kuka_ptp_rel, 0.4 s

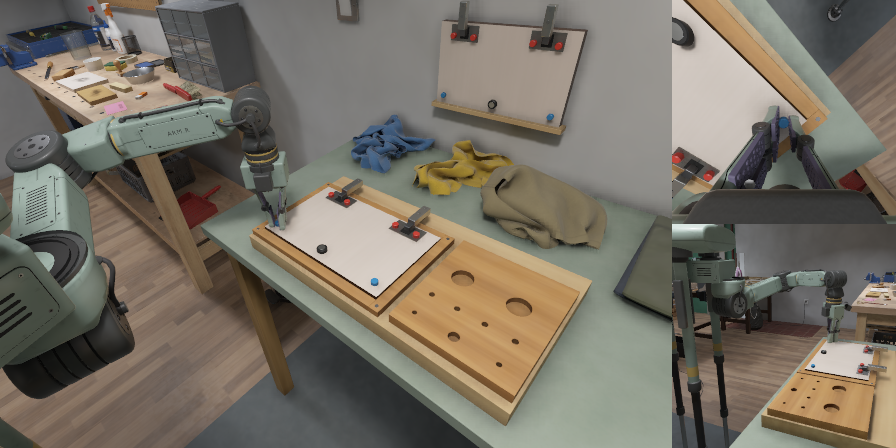R joints -63 100 80 116 -103 -95 97, 651 30 74, -1 1 -100, -48 88 1, 11. Torso joints 617. Base. Camera 147 -447 571, 66 43 -62, 47 -87 -10

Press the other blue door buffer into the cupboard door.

PTP_REL {A1 0.21, A2 0.02, A3 0.08, A4 -0.12, A5 0.00, A6 -0.06, A7 -0.09}
GRIP(22.3)
